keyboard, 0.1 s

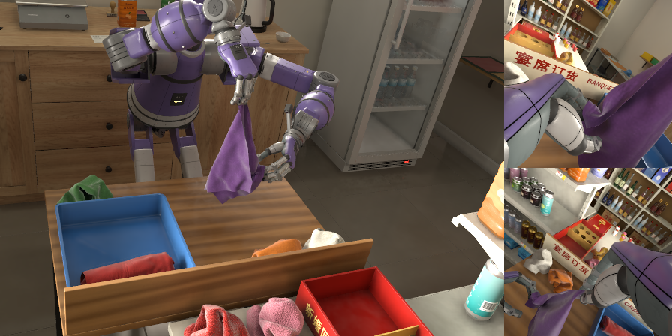R 61 534 1203, 7 100 5, 56 0 -83, 0, tips 13 41 125, 20 52 126, 4 50 126, -13 47 121. L 140 751 1246, -84 42 -35, -38 0 92, 36, tips 15 -21 124, 21 -72 125, 4 -72 125, -13 -72 122. Base. Camera 927, 8 52 85, 99 -16 0

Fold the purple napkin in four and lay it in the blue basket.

-
